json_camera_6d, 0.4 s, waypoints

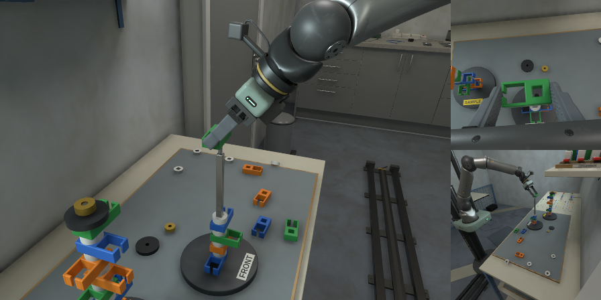R -11 -30 553, -61 57 54, 34 -43 84, 61. Base. Camera 566, 2 -89 -46
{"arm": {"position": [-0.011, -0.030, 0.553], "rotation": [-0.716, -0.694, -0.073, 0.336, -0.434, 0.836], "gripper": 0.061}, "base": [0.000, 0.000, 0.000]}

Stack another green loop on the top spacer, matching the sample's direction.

{"arm": {"position": [-0.011, 0.062, 0.601], "rotation": [-0.713, -0.696, -0.079, 0.327, -0.431, 0.841], "gripper": 0.051}, "base": [0.000, 0.000, 0.000]}
